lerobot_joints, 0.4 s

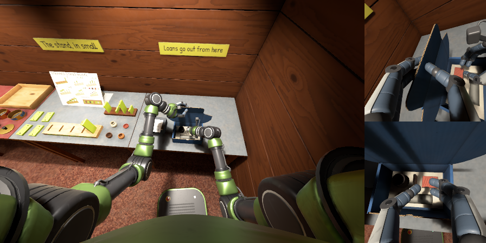R joints -6 -7 111 39 -68 79, 551 -114 925, 61 0 -79, 0 -100 0, 17, tips 0 -17 145, 12 16 147, -12 17 147. L joints -11 22 93 48 -109 3, 619 -56 1068, 46 -77 -45, -80 -14 -58, 0, tips 0 8 144, 12 -11 147, -12 -8 145. Torso joints 691. Base. Head -3 56. Camera 104 -5 1685, 56 -3 -83, -6 -100 0
{"right_j1.pos": -6.2, "right_j2.pos": -6.8, "right_j3.pos": 110.7, "right_j4.pos": 39.4, "right_j5.pos": -67.9, "right_j6.pos": 79.1, "right_grip.pos": 13, "right_thumb_x.pos": 0.0, "right_thumb_y.pos": -17.4, "right_thumb_z.pos": 145.5, "right_index_x.pos": 11.5, "right_index_y.pos": 16.2, "right_index_z.pos": 146.5, "right_middle_x.pos": -11.5, "right_middle_y.pos": 17.0, "right_middle_z.pos": 146.6, "left_j1.pos": -11.0, "left_j2.pos": 21.7, "left_j3.pos": 93.5, "left_j4.pos": 47.6, "left_j5.pos": -109.2, "left_j6.pos": 3.2, "left_grip.pos": 0, "left_thumb_x.pos": 0.0, "left_thumb_y.pos": 7.8, "left_thumb_z.pos": 144.4, "left_index_x.pos": 11.5, "left_index_y.pos": -11.0, "left_index_z.pos": 147.4, "left_middle_x.pos": -11.5, "left_middle_y.pos": -8.1, "left_middle_z.pos": 145.3, "t1.pos": 691.4, "forward.pos": 0.0, "left.pos": 0.0, "turn_left.pos": 0.0, "pan.pos": -3.2, "tilt.pos": 55.8}

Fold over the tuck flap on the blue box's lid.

{"right_j1.pos": -6.2, "right_j2.pos": -6.6, "right_j3.pos": 110.5, "right_j4.pos": 39.4, "right_j5.pos": -67.9, "right_j6.pos": 79.1, "right_grip.pos": 14, "right_thumb_x.pos": 0.0, "right_thumb_y.pos": -17.3, "right_thumb_z.pos": 145.5, "right_index_x.pos": 11.5, "right_index_y.pos": 16.7, "right_index_z.pos": 146.0, "right_middle_x.pos": -11.5, "right_middle_y.pos": 17.6, "right_middle_z.pos": 146.5, "left_j1.pos": -13.6, "left_j2.pos": 18.2, "left_j3.pos": 99.2, "left_j4.pos": 34.0, "left_j5.pos": -108.6, "left_j6.pos": -10.5, "left_grip.pos": 0, "left_thumb_x.pos": 0.0, "left_thumb_y.pos": -7.6, "left_thumb_z.pos": 136.9, "left_index_x.pos": 11.5, "left_index_y.pos": 8.8, "left_index_z.pos": 137.7, "left_middle_x.pos": -11.5, "left_middle_y.pos": 1.0, "left_middle_z.pos": 140.9, "t1.pos": 691.2, "forward.pos": 0.1, "left.pos": 0.2, "turn_left.pos": 0.0, "pan.pos": -3.2, "tilt.pos": 55.8}
